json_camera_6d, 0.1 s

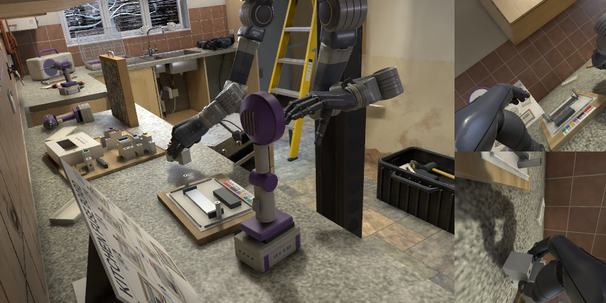R -157 1 1211, -48 51 71, -65 34 -68, 29, tips 16 22 124, 24 67 126, 7 67 125, -10 43 56, -22 42 51. L 182 -52 921, -54 82 17, 81 46 38, 96, tips 15 12 123, 21 -106 124, 4 -106 125, -13 -107 122, -28 -104 102. Base. Camera 1402, -10 -92 -37
{"right": {"position": [-0.157, 0.001, 1.211], "rotation": [0.591, 0.790, -0.163, -0.646, 0.343, -0.682], "gripper": 0.029, "thumb": [0.016, 0.022, 0.124], "index": [0.024, 0.067, 0.126], "middle": [0.007, 0.067, 0.125], "ring": [-0.010, 0.043, 0.056], "little": [-0.022, 0.042, 0.051]}, "left": {"position": [0.182, -0.052, 0.921], "rotation": [-0.235, -0.338, 0.911, 0.806, 0.456, 0.377], "gripper": 0.096, "thumb": [0.015, 0.012, 0.123], "index": [0.021, -0.106, 0.124], "middle": [0.004, -0.106, 0.125], "ring": [-0.013, -0.107, 0.122], "little": [-0.028, -0.104, 0.102]}, "base": [0.000, 0.000, 0.000]}

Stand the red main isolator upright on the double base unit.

{"right": {"position": [-0.157, 0.008, 1.214], "rotation": [0.591, 0.790, -0.163, -0.646, 0.343, -0.682], "gripper": 0.015, "thumb": [0.018, 0.055, 0.113], "index": [0.022, 0.050, 0.120], "middle": [0.006, 0.051, 0.119], "ring": [-0.010, 0.044, 0.056], "little": [-0.021, 0.042, 0.051]}, "left": {"position": [0.182, -0.052, 0.921], "rotation": [-0.235, -0.338, 0.911, 0.805, 0.457, 0.377], "gripper": 0.096, "thumb": [0.015, 0.012, 0.123], "index": [0.021, -0.106, 0.124], "middle": [0.004, -0.106, 0.125], "ring": [-0.013, -0.107, 0.122], "little": [-0.028, -0.104, 0.102]}, "base": [0.000, 0.000, 0.000]}
